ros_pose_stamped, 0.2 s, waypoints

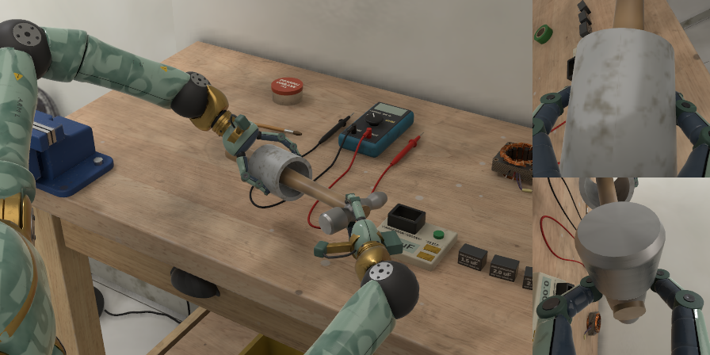R 491 211 1026, -1 100 -3, 0 3 100, 11, tips 0 -10 95, 0 12 96. L 428 354 1008, 66 -53 -53, -75 -46 -47, 57, tips 0 35 96, 0 -33 97. Camera 233 -713 1691, 14 83 -54, 98 -18 -3
right_pose: {position: {x: 0.4914, y: 0.2112, z: 1.0258}, orientation: {x: 0.004, y: -0.716, z: -0.698, w: 0.003}}
right_gripper: {position: 0.0106}
right_thumb: {thumb_x: 0.0000, thumb_y: -0.0099, thumb_z: 0.0951}
right_index: {index_x: 0.0000, index_y: 0.0116, index_z: 0.0959}
left_pose: {position: {x: 0.4277, y: 0.3538, z: 1.0084}, orientation: {x: 0.705, y: -0.518, z: 0.483, w: 0.023}}
left_gripper: {position: 0.0573}
left_thumb: {thumb_x: 0.0000, thumb_y: 0.0352, thumb_z: 0.0964}
left_index: {index_x: 0.0000, index_y: -0.0330, index_z: 0.0968}

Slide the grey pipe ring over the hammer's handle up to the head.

right_pose: {position: {x: 0.4765, y: 0.2396, z: 1.0218}, orientation: {x: 0.000, y: -0.714, z: -0.701, w: 0.002}}
right_gripper: {position: 0.0000}
right_thumb: {thumb_x: 0.0000, thumb_y: 0.0172, thumb_z: 0.0761}
right_index: {index_x: 0.0000, index_y: -0.0263, index_z: 0.0560}
left_pose: {position: {x: 0.4563, y: 0.2935, z: 1.0185}, orientation: {x: 0.707, y: -0.518, z: 0.481, w: 0.031}}
left_gripper: {position: 0.0432}
left_thumb: {thumb_x: 0.0000, thumb_y: -0.0027, thumb_z: 0.0840}
left_index: {index_x: 0.0000, index_y: 0.0170, index_z: 0.0698}
